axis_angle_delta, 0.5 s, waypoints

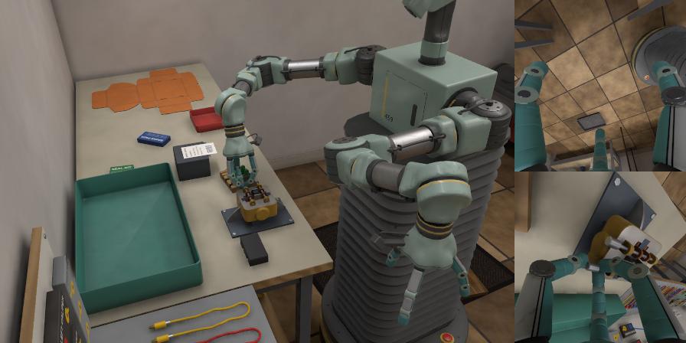R 516 -174 93, 4 38 -93, 11 92 38, 12, tips 0 -27 147, 7 1 143, -7 1 143. L 425 459 217, 0 0 -100, 0 -100 0, 142, tips 0 82 147, 71 -41 147, -71 -41 147. Base. Camera 942 894 903, -34 -76 -55, -90 43 -4

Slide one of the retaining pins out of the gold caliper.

right position: -0.6 -4.8 -0.1; rotation: -0.57 0.34 -0.75 0.3; gripper: 2.1; thumb: 0.0 0.1 0.0; index: -1.9 -0.6 -1.2; middle: 2.2 -0.8 -1.6
left position: 0.0 -0.1 0.0
base: 0.0 0.0 0.0
